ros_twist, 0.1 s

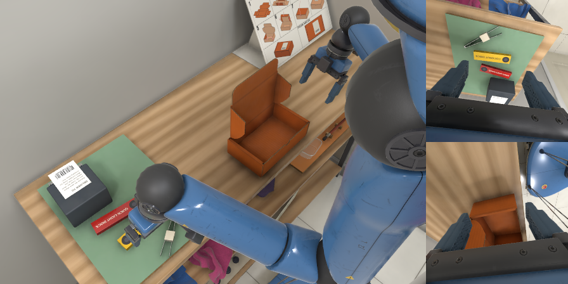R 440 -271 142, 8 28 -96, -100 3 -7, 94. L 373 369 200, 29 2 -96, -7 100 0, 94. Base. Camera 27 491 890, 48 -40 -78, -65 -76 -1

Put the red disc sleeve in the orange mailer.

right_twist: {linear: {x: 0.000, y: 0.000, z: 0.000}, angular: {x: 0.00, y: 0.00, z: 0.00}}
right_gripper: {position: 0.094}
left_twist: {linear: {x: 0.000, y: 0.000, z: 0.000}, angular: {x: 0.00, y: 0.00, z: 0.00}}
left_gripper: {position: 0.094}
cmd_vel: {linear: {x: 0.000, y: 0.000}, angular: {z: 0.00}}
